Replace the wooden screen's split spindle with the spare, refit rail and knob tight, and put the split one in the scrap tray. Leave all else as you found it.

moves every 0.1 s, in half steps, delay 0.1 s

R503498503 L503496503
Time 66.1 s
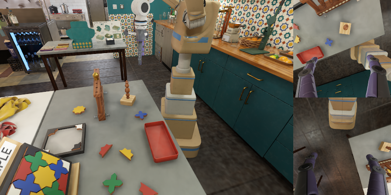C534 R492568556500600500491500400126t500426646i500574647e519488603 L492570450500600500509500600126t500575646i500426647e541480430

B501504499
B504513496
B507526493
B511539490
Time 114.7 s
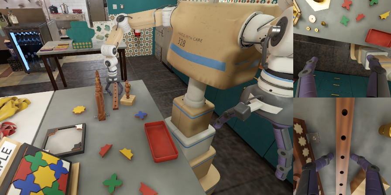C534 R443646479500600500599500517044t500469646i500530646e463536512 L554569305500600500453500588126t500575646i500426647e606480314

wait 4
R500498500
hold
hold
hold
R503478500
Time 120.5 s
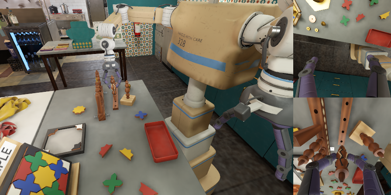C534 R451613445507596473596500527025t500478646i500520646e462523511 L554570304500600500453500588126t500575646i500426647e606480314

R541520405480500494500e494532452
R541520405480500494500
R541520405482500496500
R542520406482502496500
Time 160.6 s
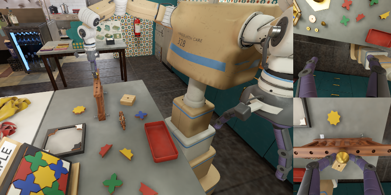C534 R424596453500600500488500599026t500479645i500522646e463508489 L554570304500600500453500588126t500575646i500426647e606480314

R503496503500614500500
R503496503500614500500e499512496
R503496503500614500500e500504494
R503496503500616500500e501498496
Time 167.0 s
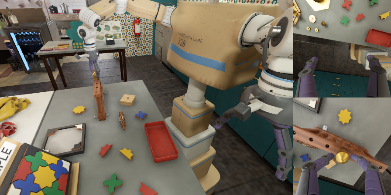C534 R424597453500600500440500580040t500471646i500528647e463506488 L554570304500600500453500588126t500575646i500426647e606480314

Rt500504500i500495500
R503496503500504500500t500504500i500495500
R503496503500504500500t500504500i500495500
R503498503500508500500t500500501i500499500
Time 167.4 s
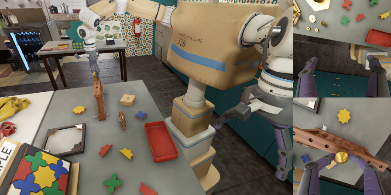C534 R424596453500600500442500581031t500475646i500523647e463506488 L554570304500600500453500588126t500575646i500426647e606480314

R503498503500516500500t500515495i500477491
R503498503500536500500t500530486i500457476
R503498503500558500500t500539476i500447460
R503496503500584500500t500538477i500448461
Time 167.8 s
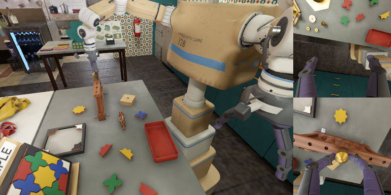C534 R424597453500600500458500591027t500477645i500521646e463507488 L554570304500600500453500588126t500575646i500426647e606480314

R503496503500602500500t500539477i500447461
R503496503500612500500
R503496503500616500500t500538478e497514494
R503496503500616500500
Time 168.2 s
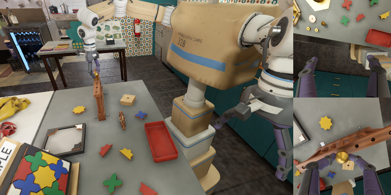C534 R424597453500600500528500596026t500478645i500521646e462511489 L554570304500600500453500588126t500575646i500426647e606480314

R503496503500614500500e500502492
R503496503500614500500e501498493
R503496503501614501500e501498493
R503496503500616500500e501498493
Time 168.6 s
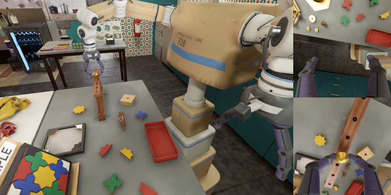C534 R424597453500600500589500546026t500478645i500521646e462511489 L554570304500600500453500588126t500575646i500426647e606480314

R503496503500616500500
R501496504500614500500e500504494
R501496504500616500500e501498496
R503496503500614500500
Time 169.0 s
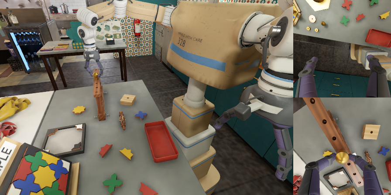C534 R424597453500600500594500466026t500478645i500521646e462511489 L554569304500600500453500588126t500575646i500426647e606480314

R503496503501614501500e500504494
R503496503500614500500e500502494
R501496504500616500500e501496493
R501496504500618500500
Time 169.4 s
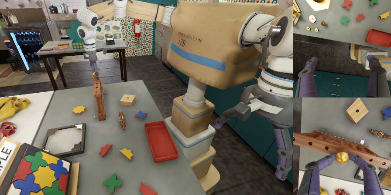C534 R424597453500600500541500409026t500478645i500521646e462511489 L554569304500600500453500588126t500575646i500426647e606480314

R503496503500616500500e501498493
R503496503500614500500
R503496503500614500500e501498493
R503496503500614500500
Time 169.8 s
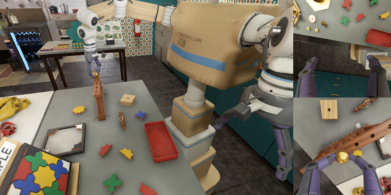C534 R424597453500600500462500408026t500478645i500521646e462511489 L554570304500600500453500588126t500575646i500426647e606480314

R503496503500616500500e500502492
R503496503500616500500e500502494
R503496503500608500500
R503496503500570500500
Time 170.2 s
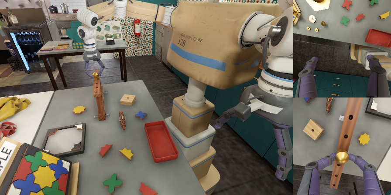C534 R424597453500600500406500465026t500478645i500521646e462512489 L554569304500600500453500588126t500575646i500426647e606480314

R503496503500526500500
R503496503500504500500
hold
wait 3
R503494503
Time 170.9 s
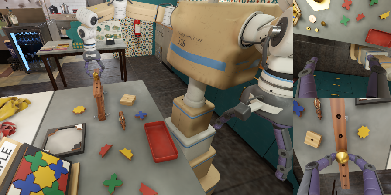C534 R424597453500600500401500485026t500478645i500521646e462513489 L554570304500600500453500588126t500575646i500426647e606480314

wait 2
Rt500521491i500468485
R503494503500498500500t500501500i500499500
Rt500498500i500502500
R503496503500494500500t500496500i500504500
R503496503500474500500t500494500i500507500
R503498503500450500500t500493500i500507500
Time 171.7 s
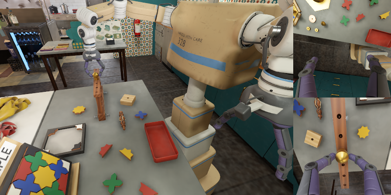C534 R424597453500600500401500483032t500475645i500524647e462513489 L554569304500600500453500588126t500575646i500426647e606480314

R503498503500422500500t500496500i500505500e504484490
R503498503500398500500i500502500
R503498503500384500500
R503498503500384500500t500500501
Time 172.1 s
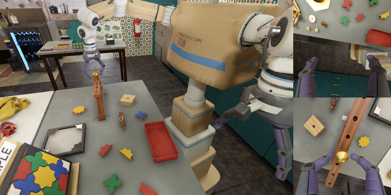C534 R424596453500600500423500437044t500469645i500530647e462510489 L554570304500600500453500588126t500575646i500426647e606480314

R503498503500386500500
R503498503500382500500e500502494
R503496503500382500500
R503498503500382500500e500502494
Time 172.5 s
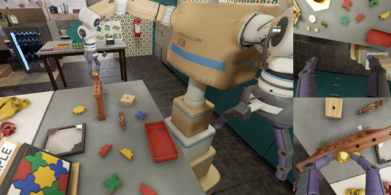C534 R424596453500600500494500400044t500469646i500530647e463507489 L554569304500600500453500588126t500575646i500426647e606480314

R501498501500384500500e500504492
R503498503500386500500e499508493
R503498503500382500500
R503498503500384500500e500502492
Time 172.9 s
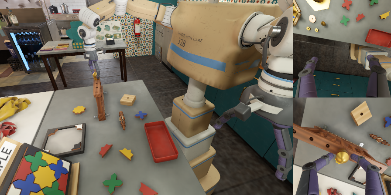C534 R424597453500600500570500429044t500469646i500530647e463508489 L554570304500600500453500588126t500575646i500426647e606480314

R503496503500382500500e499508493
R503498503500384500500
R503498503500382500500e500502492
R503498503500382500500
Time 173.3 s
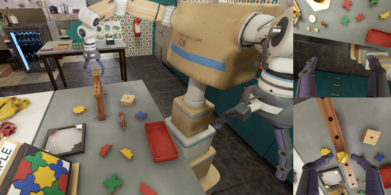C534 R424597453500600500600500503044t500469646i500530647e463508489 L554570304500600500453500588126t500575646i500426647e606480314

R501498504500382500500e500504494
R501496501499382501500e499508496
R503498503499384501500
R503498503500384500500e500504494
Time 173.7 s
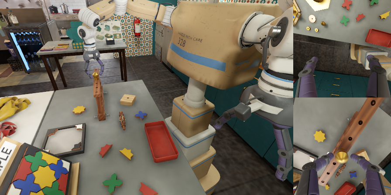C534 R424597453500600500565500576044t500469646i500530647e463508488 L554570304500600500453500588126t500575646i500426647e606480314

R503498503500382500500
R501498501500384500500e500504492
R501496501500384500500e500504494
R503498503500392500500
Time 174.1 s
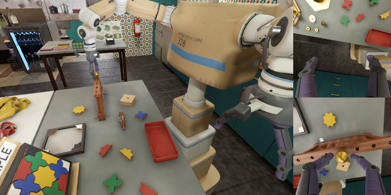C534 R424596453500600500487500599044t500469646i500530647e463507488 L554569304500600500453500588126t500575646i500426647e606480314

R501498504500428500500
hold
R503498503
hold
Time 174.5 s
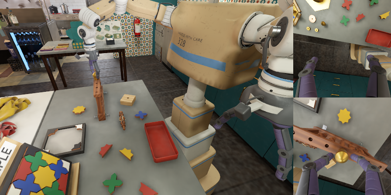C534 R424596454500600500439500579044t500469646i500530647e463506488 L554570304500600500453500588126t500575646i500426647e606480314

Rt500506500i500495500
hold
R504500501499502501500t500506500i500495500
Rt500506500i500495500
R503498503500504500500t500506500i500495500
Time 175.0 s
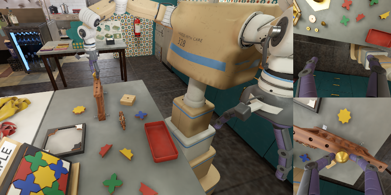C534 R424597453500600500440500580034t500475646i500526647e463506488 L554570304500600500453500588126t500575646i500426647e606480314

Rt500501500i500498500
R500498503500504500500t500516494i500478492
R500498503499508501500t500530485i500458477
R503498503499516501500t500541474i500447461
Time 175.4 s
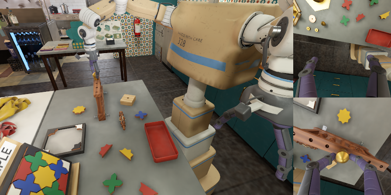C534 R424597453500600500442500581029t500477647i500523647e463507488 L554570304500600500453500588126t500575646i500426647e606480314

R503496503500536500500t500539475i500448462
R503496503499558499500t500540475i500447462
R501496504500584500500t500539476
R501496504500602500500
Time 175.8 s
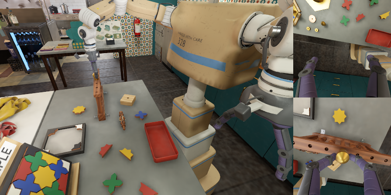C534 R424597453500600500463500593026t500480645i500522646e463508489 L554570304500600500453500588126t500575646i500426647e606480314

R501496504500614500500
R501496504499614499500
R503496506499612499500e500504497
R504496504500612500500
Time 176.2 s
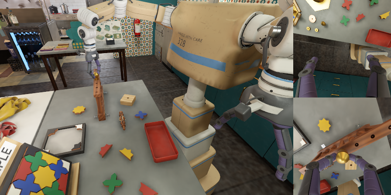C534 R424597453500600500537500593026t500480645i500522646e462512489 L554570304500600500453500588126t500575646i500426647e606480314

R504496504500614500500e501496493
R504496504500614500500
R504496504500614500500e500502494
R506496503500614500500e501498496
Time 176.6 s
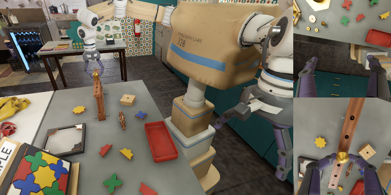C534 R424597453500600500592500538026t500480645i500522646e462511489 L554569304500600500453500588126t500575646i500426647e606480314

R506496503500612500500
R506496503500612500500e501498496
R506496503499614499500
R506496503500612500500e500502494
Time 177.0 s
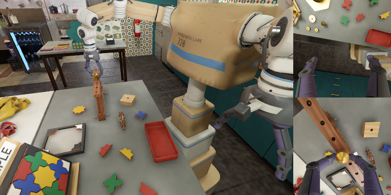C534 R424597453500600500591500459026t500480645i500522646e462511490 L554569305500600500453500588126t500575646i500426647e606480314

R504496501500614500500e501498493
R506496500500614500500
R506496500500612500500e500504492
R504496501500614500500e501498490
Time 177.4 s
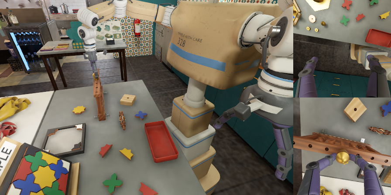C534 R424597454500600500534500406026t500480645i500522646e462512490 L554570305500600500453500588126t500575646i500426647e606480314

R503496500500614500500
R503496500500612500500e501500496
R503496500497614500500
R503496500500606500500e501498493
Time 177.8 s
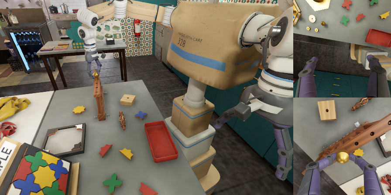C534 R424597454500600500455500411026t500480645i500522646e462512490 L554569305500600500453500588126t500575646i500426647e606480314

R503496500500568500500
R503496500500528500500
hold
hold
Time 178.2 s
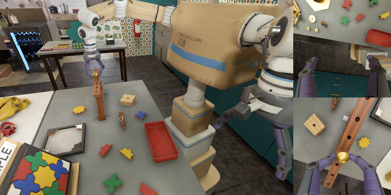C534 R424597454500600500419500442026t500480645i500522646e462511490 L554569305500600500453500588126t500575646i500426647e606480314

Rt500531485i500456475
Rt500511496i500483494
Rt500499500i500501500
Rt500497500i500503500
Rt500496500i500505500
Rt500492500i500508500
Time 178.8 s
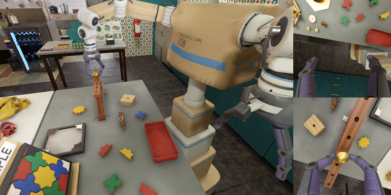C534 R424597453500600500418500443031t500477646i500524646e462511490 L554569304500600500453500588126t500575646i500426647e606480314

Rt500491500i500506500
Rt500494500
Rt500498500
hold
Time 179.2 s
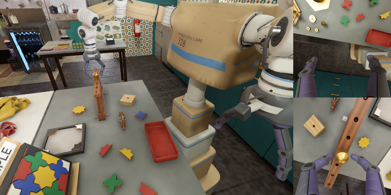C534 R424597453500600500418500443046t500468646i500531646e462511490 L554570304500600500453500588126t500575646i500426647e606480314

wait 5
R501480501
R503460500
R516438490496502499500e510456493
R530428476494506497500e516444496
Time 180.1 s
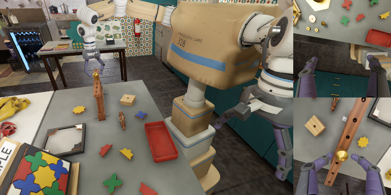C534 R424593453500600499418499443046t500468646i500531646e462509490 L554570304500600500453500588126t500575646i500426647e606480314

R549430456490508496500e514454500
R565444440486510492500e507480504
R573462432484512490500e503494506
R575484430483512492500
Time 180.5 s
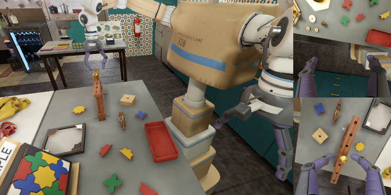C534 R433580444502600492415498448046t500468646i500531646e465500491 L554570304500600500453500588126t500575646i500426647e606480314

R570522435482512490500
R559558443480512489500
R549584453480512489500
R544596462480512492500
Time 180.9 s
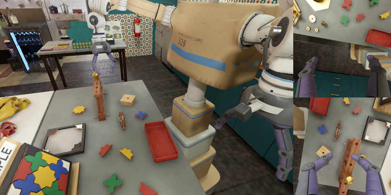C534 R447583430507598481410498456046t500468646i500531646e463505493 L554570304500600500453500588126t500575646i500426647e606480314

R539602469480512492500e489576511
R535602470480512492500
R535604470482512493500
R535604470482512493500
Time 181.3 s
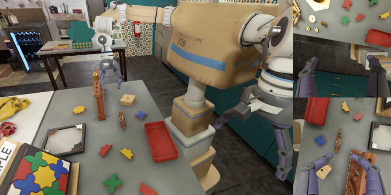C534 R455603422511594468407498463046t500468646i500531646e461520495 L554569304500600500453500588126t500575646i500426647e606480314

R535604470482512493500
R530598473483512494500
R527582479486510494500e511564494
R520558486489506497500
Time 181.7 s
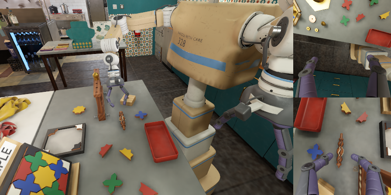C534 R462624414513589457404500471046t500468646i500531646e462537494 L554570304500600500453500588126t500575646i500426647e606480314

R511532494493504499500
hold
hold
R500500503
